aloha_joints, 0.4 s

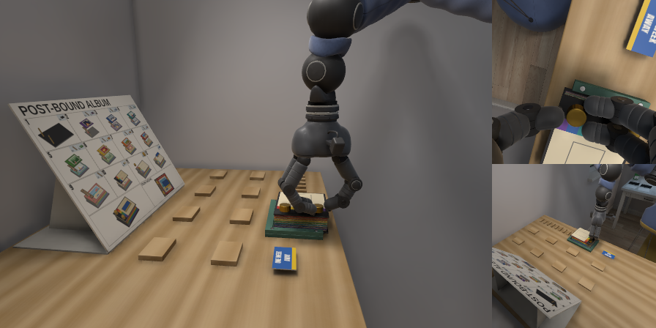R joints 124 49 -124 139 -69 10 141, 520 -253 51, -1 0 -100, 83 55 -1, 19, tips 0 -22 159, 15 20 160, -15 20 160. Torso joints 594. Base. Camera 347 365 295, 46 -85 -23, -88 -48 -1
[2.171, 0.850, -2.165, 2.420, -1.213, 0.172, 2.467, 0.12, 0.000, -0.022, 0.159, 0.015, 0.020, 0.160, -0.015, 0.020, 0.160, 0.594, 0.000, 0.000, 0.000]

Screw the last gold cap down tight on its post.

[2.181, 0.847, -2.181, 2.415, -1.203, 0.170, 1.690, 0.13, 0.000, -0.022, 0.159, 0.015, 0.020, 0.160, -0.015, 0.020, 0.160, 0.594, 0.000, 0.000, 0.000]
